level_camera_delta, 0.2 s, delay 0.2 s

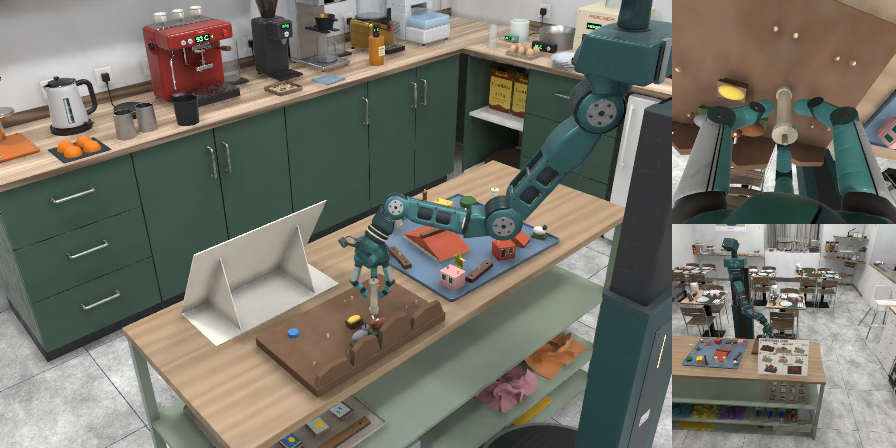R 57 1009 1440, 2 100 0, 91 -1 41, 30, tips 0 -23 152, 20 12 152, -20 12 152. Base. Camera 1111, -2 49 87, 100 4 0

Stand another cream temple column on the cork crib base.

R500483500500500500502t500499500i501500500m499501500
